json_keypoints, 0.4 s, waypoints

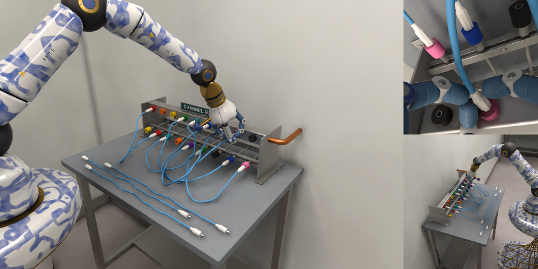R 659 -214 129, 40 -20 -90, 78 58 22, 12, tips 0 -10 132, 19 9 132, -10 3 133. Base. Camera -46 -648 511, 71 57 -41, 63 -78 0
{"arm": {"points": [611.0, -190.5, 236.7, 646.7, -223.2, 125.7, 671.5, -204.8, 132.8], "thumb": [0.0, -10.0, 132.1], "index": [19.1, 9.0, 131.8], "middle": [-9.9, 3.1, 133.0]}, "base": [0.0, 0.0, 0.000]}

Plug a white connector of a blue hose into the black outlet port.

{"arm": {"points": [554.3, -192.3, 261.8, 577.1, -231.3, 147.6, 622.8, -210.7, 161.5], "thumb": [0.0, -21.0, 132.1], "index": [22.4, 12.8, 132.0], "middle": [-19.7, 10.8, 132.3]}, "base": [0.2, -0.1, 0.000]}
